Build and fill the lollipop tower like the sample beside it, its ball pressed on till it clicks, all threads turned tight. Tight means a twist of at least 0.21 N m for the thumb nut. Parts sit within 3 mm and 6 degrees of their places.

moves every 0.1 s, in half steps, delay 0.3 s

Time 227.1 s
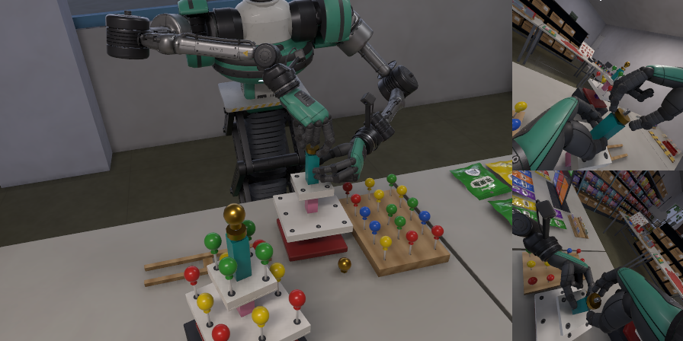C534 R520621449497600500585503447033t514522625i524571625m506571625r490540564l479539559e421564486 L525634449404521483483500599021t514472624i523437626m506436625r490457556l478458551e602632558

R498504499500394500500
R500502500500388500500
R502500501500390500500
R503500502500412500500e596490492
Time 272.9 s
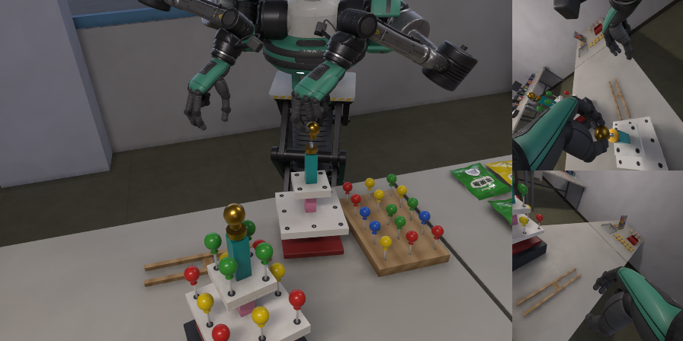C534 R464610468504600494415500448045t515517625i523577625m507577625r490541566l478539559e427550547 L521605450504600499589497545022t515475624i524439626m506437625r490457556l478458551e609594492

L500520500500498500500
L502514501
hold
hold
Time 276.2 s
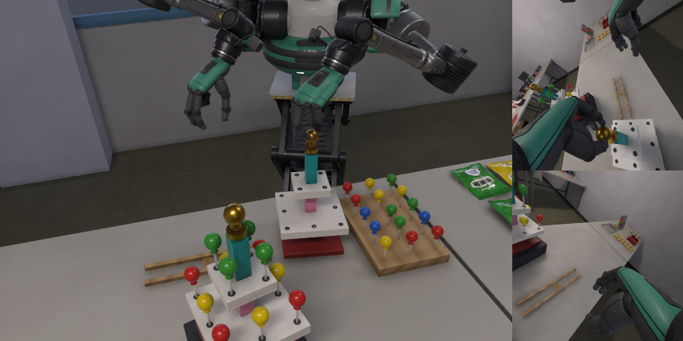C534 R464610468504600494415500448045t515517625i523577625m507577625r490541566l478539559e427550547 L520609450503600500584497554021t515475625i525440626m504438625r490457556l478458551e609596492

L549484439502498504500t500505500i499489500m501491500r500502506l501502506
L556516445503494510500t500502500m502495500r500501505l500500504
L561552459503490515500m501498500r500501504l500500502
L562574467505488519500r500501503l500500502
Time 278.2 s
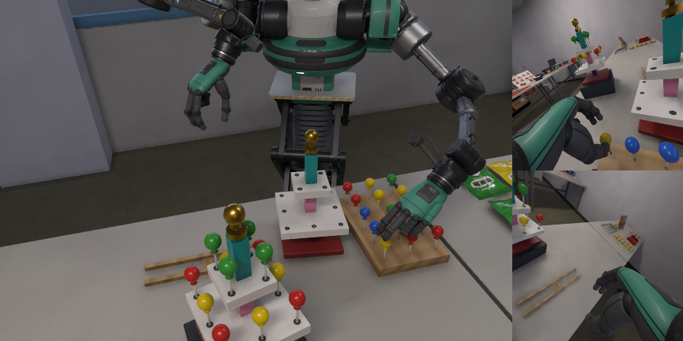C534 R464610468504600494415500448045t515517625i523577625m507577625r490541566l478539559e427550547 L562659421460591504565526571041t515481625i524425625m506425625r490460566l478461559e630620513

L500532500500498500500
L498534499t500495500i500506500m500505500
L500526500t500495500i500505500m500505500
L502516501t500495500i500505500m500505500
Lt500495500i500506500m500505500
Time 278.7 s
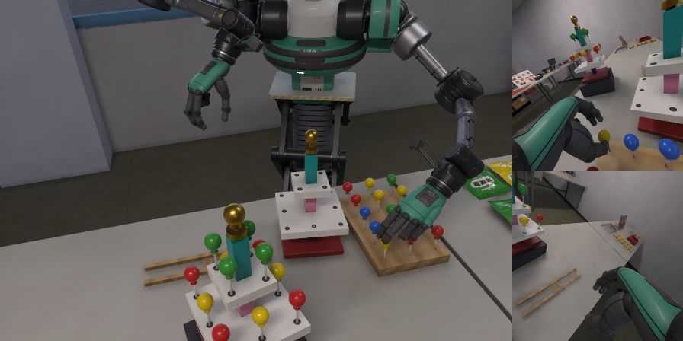C534 R464610468504600494415500448045t515517625i523577625m507577625r490541566l478539559e427550547 L562663421460591503565526571032t515477625i524430626m506429625r490460566l478461559e629621513

Lt500495500i500506500m500505500
Lt500500499i500500499m500505500
Lt500500499m500502500
Lt501492498i499505499m500501499
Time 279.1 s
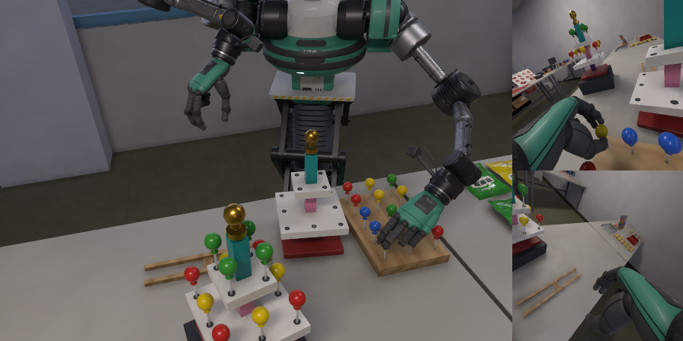C534 R464610468504600494415500448045t515517625i523577625m507577625r490541566l478539559e427550547 L563667421460591503565526572021t515472625i524435626m506435625r490460566l478461559e628623514

Lt501486497i499508499m500503498r500500497l501499498
L500496500t501488498e504494498
L499478502t501489497i499508498m500505498r500500497l501499497e510486497
L497454500t501489497r500500497
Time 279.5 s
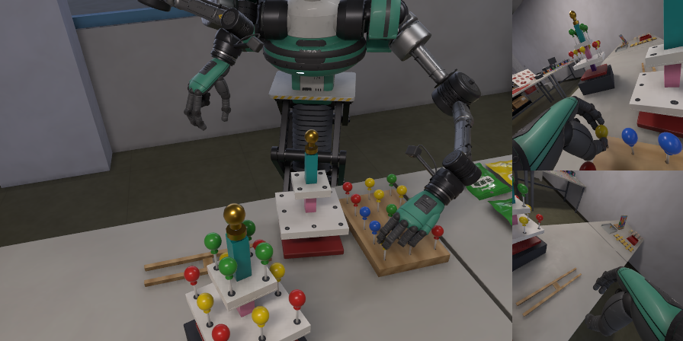C534 R464610468504600494415500448045t515517625i523577625m507577625r490541566l478539559e427550547 L562666421460591503565526572021t515473624i524436625m506438626r490460566l478461559e628622514

L496430502r500500497l500500498
L489418504499504502500t501488497r500500497l500500498
L466428511499518502500
L438448517502532501500t502488497r500499497l500499498
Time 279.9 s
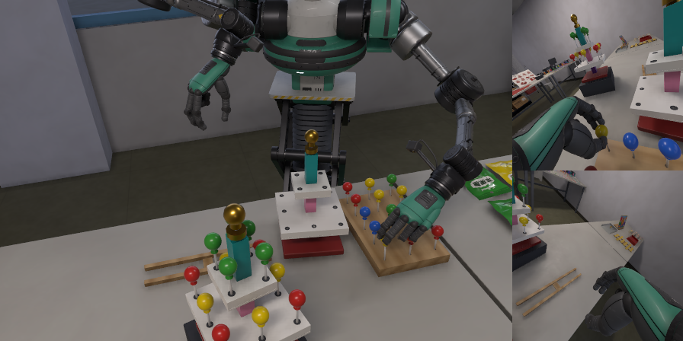C534 R464610468504600494415500448045t515517625i523577625m507577625r490541566l478539559e427550547 L562662421460591503565526572018t515470624i524437626m506438625r490460562l479460556e629620513

L427464518503538502500l500499498
L424472519502538501500r500499498l500499498
L423474520502538501500i498508498r500499498l500499498
L424472521502538501500
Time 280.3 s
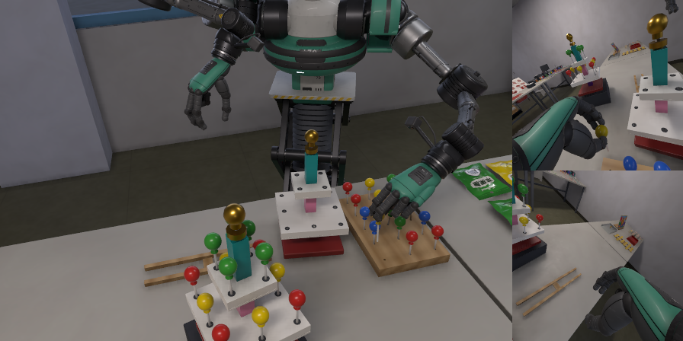C534 R464610468504600494415500448045t515517625i523577625m507577625r490541566l478539559e427550547 L557648423460591506571527565017t514470624i524438626m506438625r490460560l479460554e627616509

L424472521502538501500
L425476520502538501500t502487496i499508497r499498499
L434492516502532501500t502486496i499509497m500505498
L448510515503526500500t502485496
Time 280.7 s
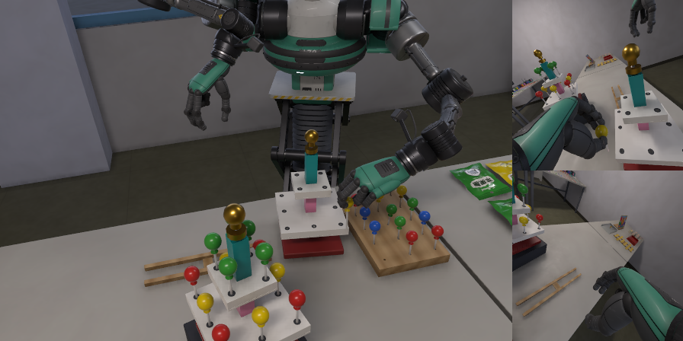C534 R464610468504600494415500448045t515517625i523577625m507577625r490541566l478539559e427550547 L538641428463591521588527539017t515470624i524438626m506438625r490459556l478458551e613614500

L471526510501516498500i498509497m500506498
L490530503
L500520500
hold
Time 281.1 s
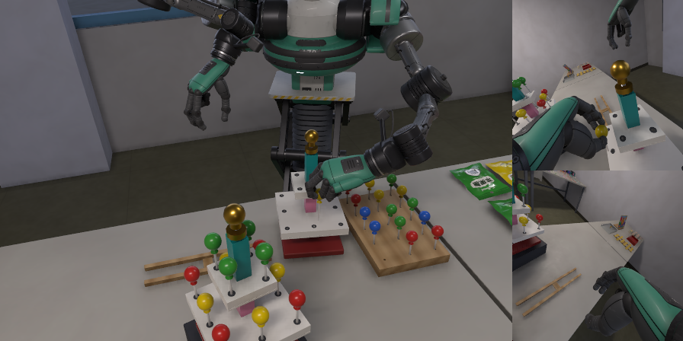C534 R464610468504600494415500448045t515517625i523577625m507577625r490541566l478539559e427550547 L524639433469590531595527517017t515470624i525438626m506438625r490457556l478458551e597609494

hold
L500500500
hold
L500502503
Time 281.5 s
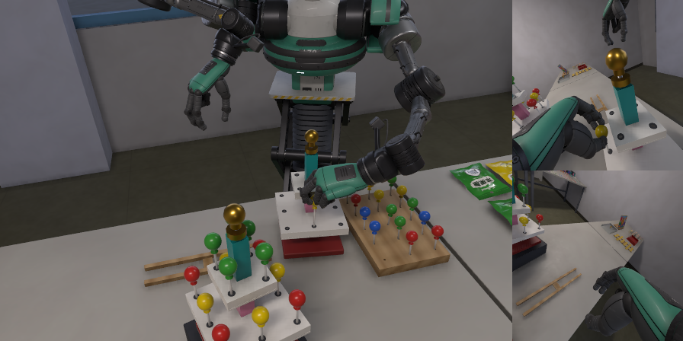C534 R464610468504600494415500448045t515517625i523577625m507577625r490541566l478539559e427550547 L523644433470590531595526515017t515470624i524438626m506438625r490457556l478458551e594610494

L501506506e512502502
L499506504
L500504500
L500506500
L500510500
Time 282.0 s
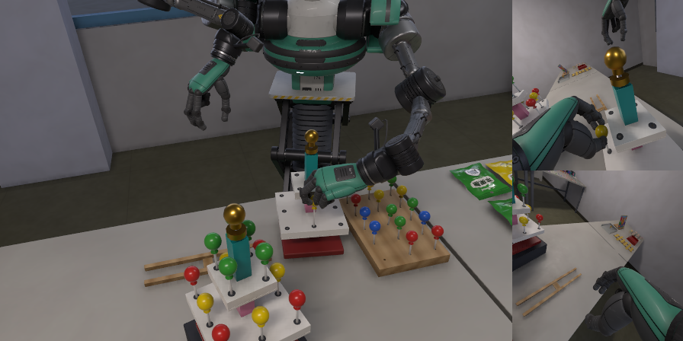C534 R464610468504600494415500448045t515517625i523577625m507577625r490541566l478539559e427550547 L522645434470590531595526515017t515470624i524438626m506438625r490457556l478458551e595610494

hold
hold
hold
L499508494506500499500t503488497m500504498
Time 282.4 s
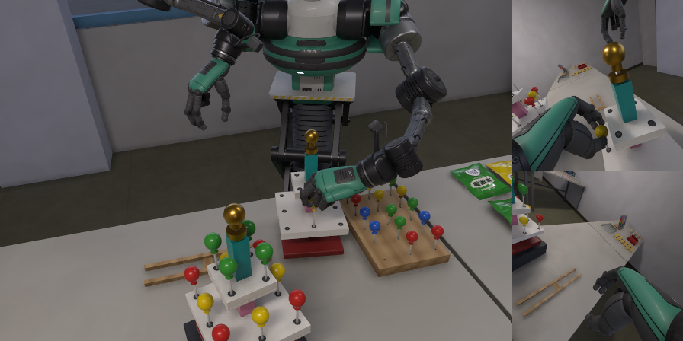C534 R464610468504600494415500448045t515517625i523577625m507577625r490541566l478539559e427550547 L522646434470590531595526515017t515470624i524438626m506438625r490457556l478458551e595610494

L497514490512500497500t503489497i498508497
L493512492510500497500t502491498i499507498m500503499
L494508495t501491498i499506498m500502499
L497504498t501492498r500500501
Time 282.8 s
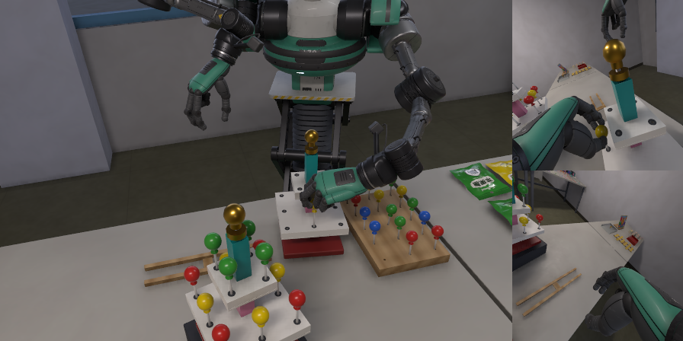C534 R464610468504600494415500448045t515517625i523577625m507577625r490541566l478539559e427550547 L523647433470590533595526515017t515470625i524438626m506438625r490457556l478458551e593610494

Lt500492498m500501499
Lt500493498l501501501
Li499506499r500500501
Lt500495499i499504499m500501500
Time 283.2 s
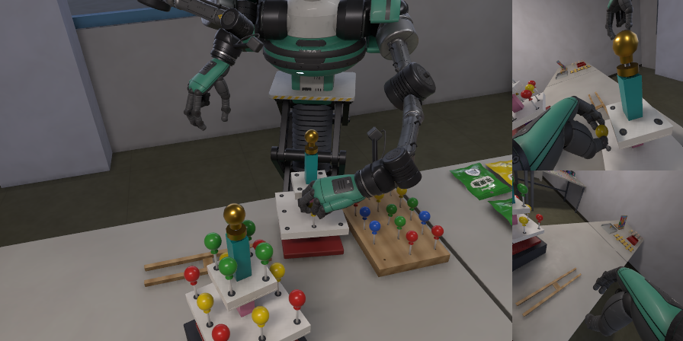C534 R464610468504600494415500448045t515517625i523577625m507577625r490541566l478539559e427550547 L521649432471588537596524516018t516471625i524438626m506438625r490457556l478458551e587606493

Lt500498500i500502500l500499500
L500502500500498500500t500501500i500500499m500499500r500500499
Lt500501500i500499500l500499499
L500500500500500500500t500502500i500498500m500498500
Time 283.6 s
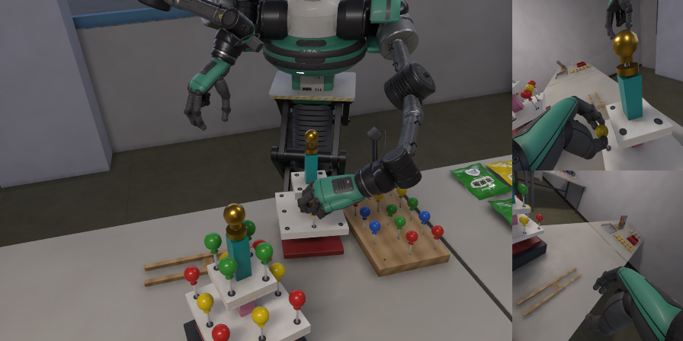C534 R464610468504600494415500448045t515517625i523577625m507577625r490541566l478539559e427550547 L521649432471588537596524516018t516470624i525437626m506437625r490457557l479459552e587606493

L500480500t500502500i500498500m500497500
L504460501t500505500i499494500m500494500r500500501l500501501
L532456505498492499500t500508500i499490500m500491500r500501504l500502503
L558464513497482500500l501502505
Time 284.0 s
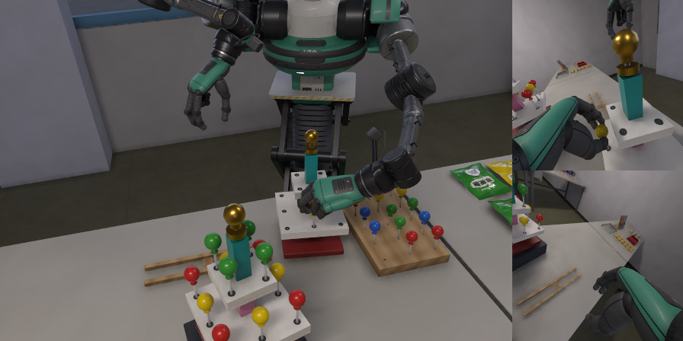C534 R464610468504600494415500448045t515517625i523577625m507577625r490541566l478539559e427550547 L521649432471588537596524517022t516472625i525435626m506436625r490457556l478458551e587607493

L583480525497474500500t499504499i500496499r500502507l500501503
L595494535497468500500r500501505l501502503e640536558
L596504543496466502500t499500500r500501504l501501503
L591510552496466502500r500500502
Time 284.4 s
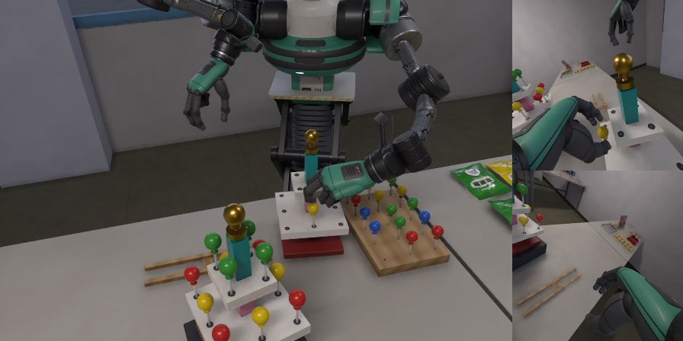C534 R463610468504600494415501448045t515517625i523577625m507577625r490541566l478539559e427550547 L528641433469589533594524523038t516480625i524426626m506427625r490458560l478460554e600610495

L584516559496466499500
L577522567497468498500l500500501
L570528573497468498500l500500501
L561534577496470499500l500500501
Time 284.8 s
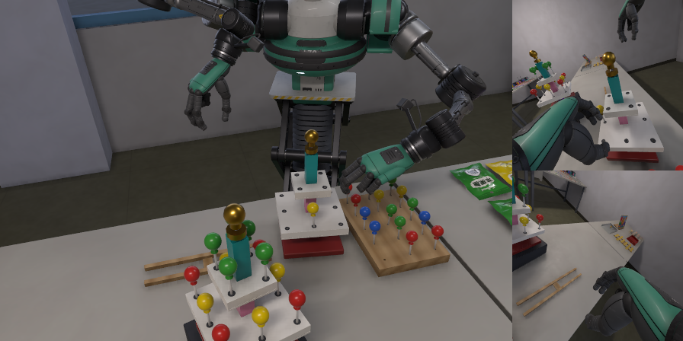C534 R464610468504600494415500448045t515517625i523577625m507577625r490541566l478539559e427550547 L548642441462590521586525545040t515481624i524425625m506426625r490460565l479461558e630616511

L550542573497474500500
L535548561498480499500
L523550539501488498500
L510546516500494500500
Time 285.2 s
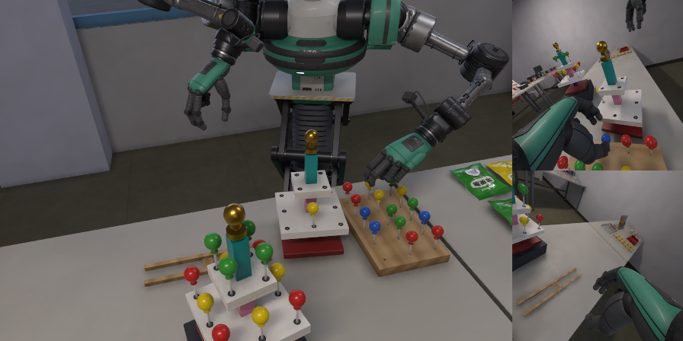C534 R464610468504600494415500448045t515517625i523577625m507577625r490541566l478539559e427550547 L564648456460591508572526564040t515481624i524425625m506426625r490460566l479461559e653606532

L503530502500498500500
L503512500
hold
hold
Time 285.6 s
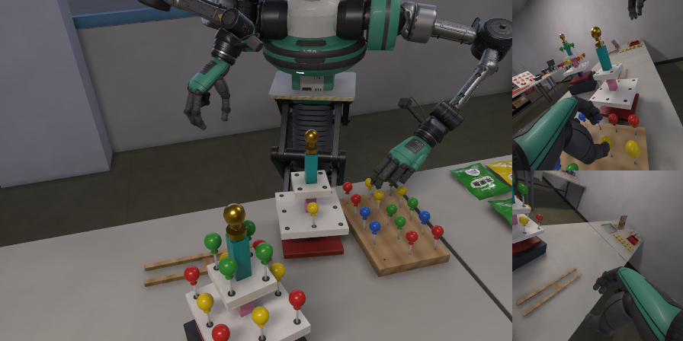C534 R464610468504600494415500448045t515517625i523577625m507577625r490541566l478539559e427550547 L569658465459591503565527571040t515481624i524425625m506426625r490460566l479461559e658596539

L500516500t500498500i500501500m500501500
L500532500t500495500i500504500m500505500
L501534498t500495500
L500526500t500495500i500504500m500505500
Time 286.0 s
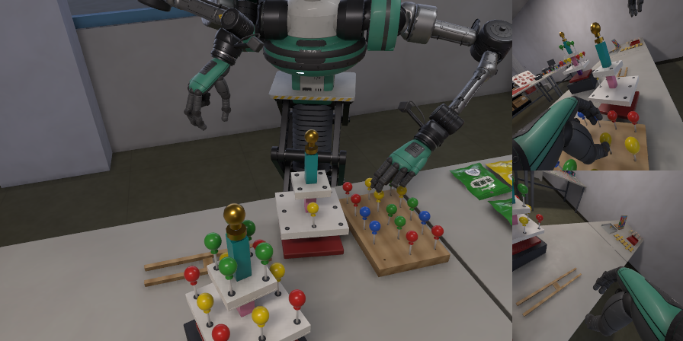C534 R464610468504600494415500448045t515517625i523577625m507577625r490541566l478539559e427550547 L569659465459591503565526571040t515481624i524425625m506426625r490460566l479461559e658596539

L502516501t500496500i500504500m500505500
Lt500496500i500504500m500505500
Lt500495500i500504500m500505500
Lt500495500i500504500m500505500
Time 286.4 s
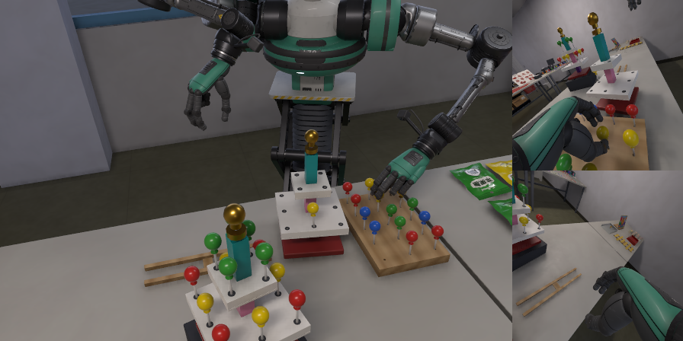C534 R464610468504600494415500448045t515517625i523577625m507577625r490541566l478539559e427550547 L569666465459591503565526571030t515475624i524430625m506431625r490460566l479461559e657601539

Lt500498500i500504500m500505500
Lt500497499i499500500m500501499
Lt501491497i499502499m500503498r500500499l500500499
L500496500t501485496i499504499m500505498r500500497l501500497
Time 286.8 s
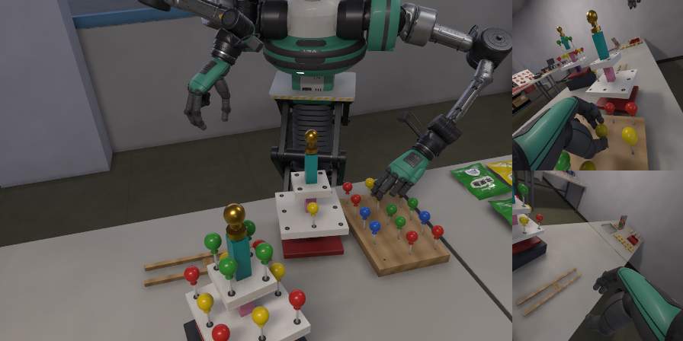C534 R464610468504600494415500448045t515517625i523577625m507577625r490541566l478539559e427550547 L570667465460591503565526571021t515471625i524434625m506437626r490460566l479461559e657602540

L499478502i499506498m500507497
L499458502t501487496i499507498r500500497l501499497
L497438500t501487496i499508498m500508497r500500497
L496422502l500500498
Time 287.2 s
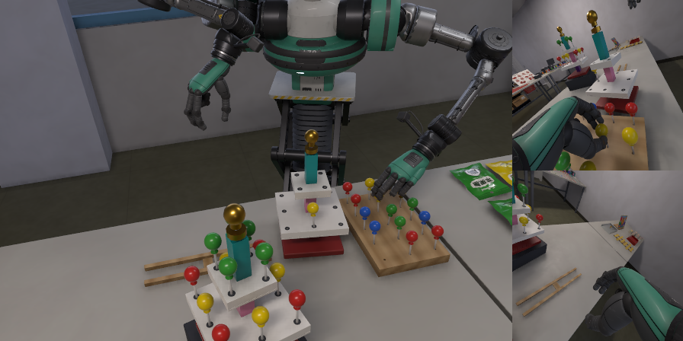C534 R464610468504600494415500448045t515517625i523577625m507577625r490541566l478539559e427550547 L570666465460591503565526571019t515469624i524434625m506437625r490460565l479461558e657602540

L496408502i499507498r500500497l500500498
L490406500500496500500
L477428494502484501500r500499497l500499498
L463456489502472501500
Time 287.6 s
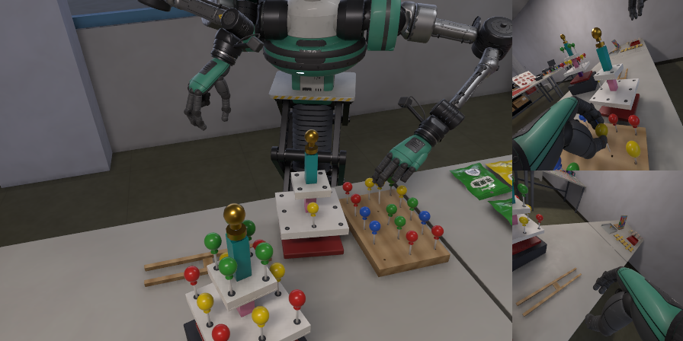C534 R464610468504600494415500448045t515517625i523577625m507577625r490541566l478539559e427550547 L569654465460591503565526571018t515469624i524435625m507437625r490460561l479460555e659592539

L457478484502466501500
L455492482500466503500r500499499l500499499e482566478
L457496481500464503500e475580477
L457494481499464502500e464592474
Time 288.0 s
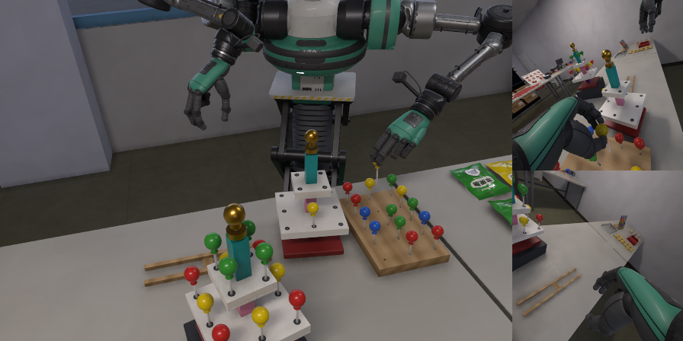C534 R464610468504600494415500448045t515517625i523577625m507577625r490541566l478539559e427550547 L564638464460591499557526578018t515469624i524435625m507437625r490459558l479460552e660587539

L458496482499464502500r499499499l500499499e451596471
L457496481500464500500e441592468
L457496481500464500500e431582465
L455498482499464502500e425572463
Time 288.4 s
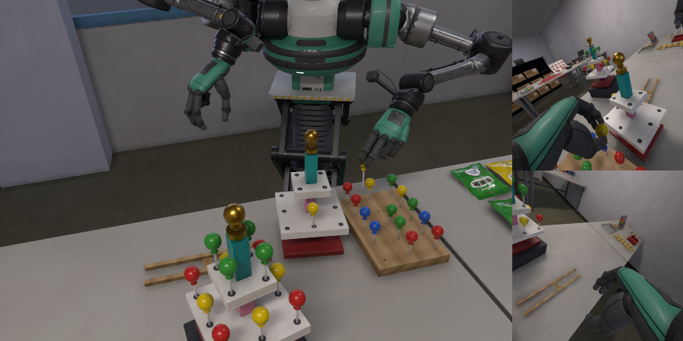C534 R464610468504600494415500448045t515517625i523577625m507577625r490541566l478539559e427550547 L555637460459591489534526590018t515469624i524435625m507437625r490458557l478459551e654605534

L455500482499464502500
L457500484500466500500
L464512487500472500500
L473528492500480500500
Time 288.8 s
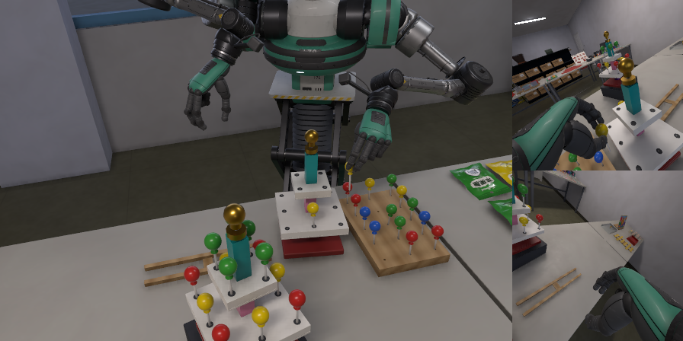C534 R464610468504600494415500448045t515517625i523577625m507577625r490541566l478539559e427550547 L546636455463590479508526596018t515469624i524435625m507437625r490458556l478458551e640623527

L487534494500488500500
L497532498
L500520500
L502508501
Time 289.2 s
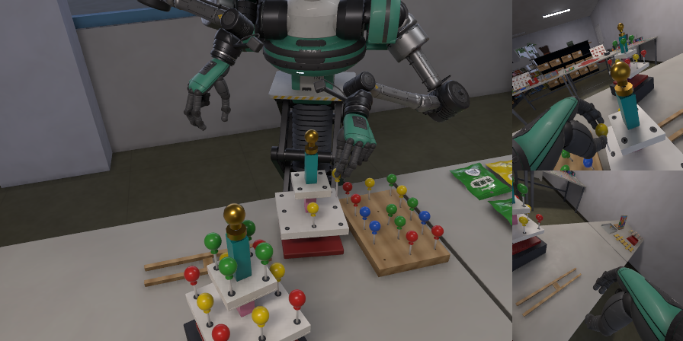C534 R464610468504600494415500448045t515517625i523577625m507577625r490541566l478539559e427550547 L538639452467590472487526596018t515469624i524435625m507437625r490458556l478458551e625632521

hold
hold
L501500496
L502504491
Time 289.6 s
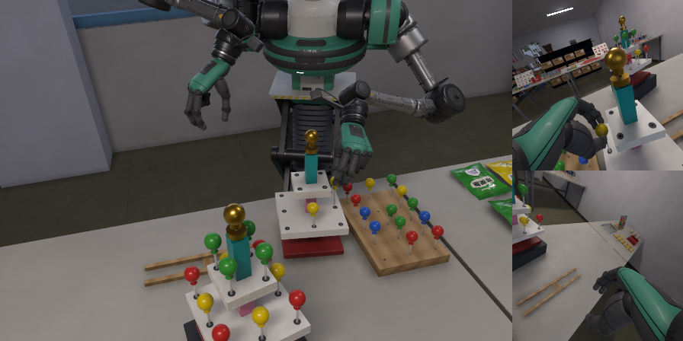C534 R464610468504600494415500448045t515517625i523577625m507577625r490541566l478539559e427550547 L537644451468590471485526596018t515469624i524435625m507437625r490458556l478458551e624634523

L502504494
L501504498
L500506500
L500510500
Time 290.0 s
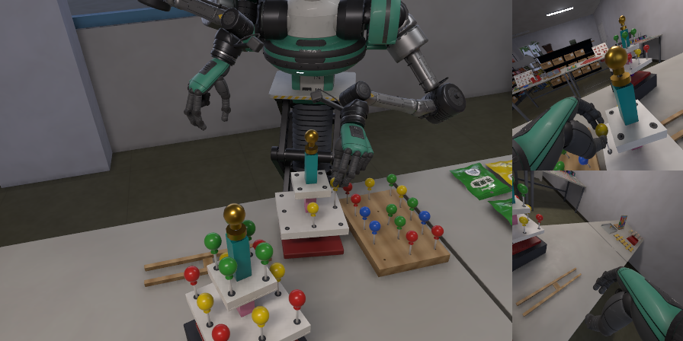C534 R464610468504600494415500448045t515517625i523577625m507577625r490541566l478539559e427550547 L538644451468590471485526596018t515469624i524435625m507437625r490458556l478458551e624634523

hold
hold
hold
L503508505493500505500t500489497i499505499m499506497r500499499
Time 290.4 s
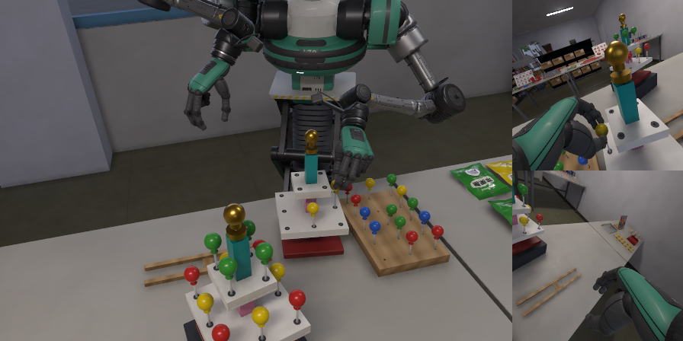C534 R464610468504600494415500448045t515517625i523577625m507577625r490541566l478539559e427550547 L538646450468590471485526596018t515469624i524435625m507437625r490458556l478458551e624634523

L507516508489500507500t500491498i500504499m499506498
L506514505492500504500t500493498m499505498
L504510501i499504499
L504506498t500494498i499503499m500504498r500500501
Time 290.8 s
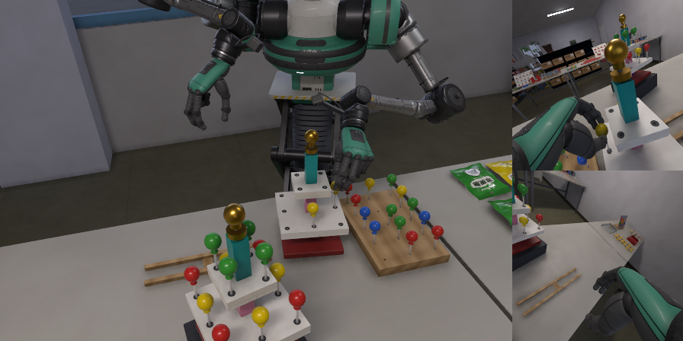C534 R464610468504600494415500448045t515517625i523577625m507577625r490541566l478539559e427550547 L538647450466589469485527595018t515469624i524435625m506437625r490457556l478458551e625634525

Lt500494499l501501501
Li500502500m500504499
Lt500495499r500501501l501501501
Lt500496499m500503499l500500501
